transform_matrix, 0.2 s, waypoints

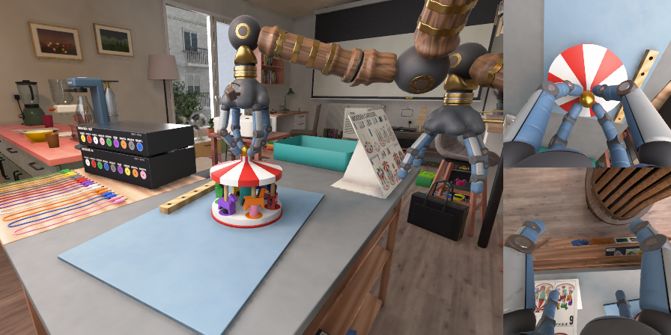R 407 11 130, 0 0 -100, 0 100 0, 195, tips 0 -110 179, 109 0 179, 0 109 179, -109 0 179. L 447 542 195, 0 0 -100, -46 89 0, 36, tips 0 28 178, 28 1 178, 0 -28 179, -29 0 179. Base. Camera -259 548 346, 96 -3 -28, -3 -100 0
right matrix: -1.000 0.000 -0.002 0.407 0.000 1.000 -0.002 0.011 0.002 -0.002 -1.000 0.130; gripper: 0.195; thumb: 0.000 -0.110 0.179; index: 0.109 0.000 0.179; middle: 0.000 0.109 0.179; ring: -0.109 0.000 0.179
left matrix: -0.890 -0.456 -0.002 0.447 -0.456 0.890 -0.002 0.542 0.002 -0.001 -1.000 0.195; gripper: 0.036; thumb: 0.000 0.028 0.178; index: 0.028 0.001 0.178; middle: 0.000 -0.028 0.179; ring: -0.029 0.000 0.179
base: 0.000 0.000 0.000

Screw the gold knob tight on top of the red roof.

right matrix: -1.000 0.001 -0.001 0.407 0.001 1.000 -0.001 0.010 0.001 -0.001 -1.000 0.130
left matrix: -0.790 -0.613 -0.003 0.447 -0.613 0.790 -0.004 0.542 0.005 -0.001 -1.000 0.196; gripper: 0.037; thumb: 0.000 0.027 0.178; middle: 0.000 -0.029 0.179
